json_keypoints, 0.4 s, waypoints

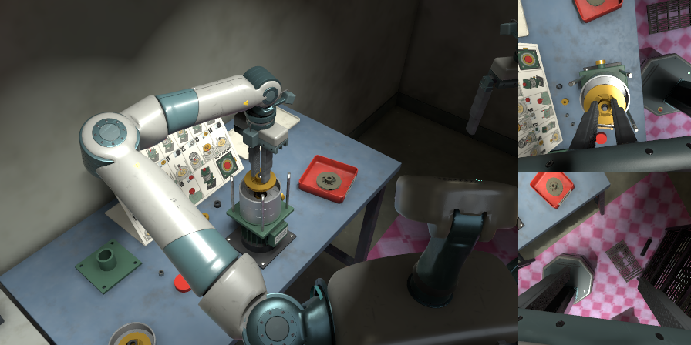R 455 -345 419, 1 0 -100, 0 -100 0, 128. L 534 194 261, 0 0 -100, -76 -65 0, 23. Base. Camera -313 318 1088, 71 -10 -69, -14 -99 0
{"right": {"points": [454.1, -344.8, 538.7, 454.8, -270.8, 418.7, 454.8, -418.8, 418.7]}, "left": {"points": [533.8, 193.7, 380.8, 517.8, 179.6, 260.7, 550.4, 207.8, 260.8]}, "base": [0.0, 0.0, 0.000]}

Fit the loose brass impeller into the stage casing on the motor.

{"right": {"points": [455.0, -344.2, 538.7, 454.9, -270.1, 418.7, 454.9, -418.1, 418.7]}, "left": {"points": [533.5, 194.2, 340.4, 526.7, 187.3, 220.4, 542.0, 200.6, 220.5]}, "base": [0.0, -0.2, -0.001]}
